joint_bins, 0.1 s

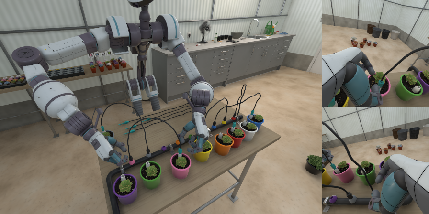R joints 81 77 -91 101 107 -11 26, 677 -376 99, 10 69 -72, 99 -16 -2, 10, tips 24 36 132, 26 79 134, 9 54 92. L joints 57 14 -42 91 34 -58 61, 791 -139 132, -2 -67 -74, -100 -1 3, 17, tips 24 -32 133, 26 -85 135, 8 -54 92. Torso joints 506. Base. Camera 1145 -426 637, -75 37 -54, 46 89 -3

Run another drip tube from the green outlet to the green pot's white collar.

135 131 128 133 107 120 146 5 129 133 127 129 124 127 128 128 125 132 128 126 131 124 118 131 38 128 128 128 128 128 128 128 128 128 128 128 128 128
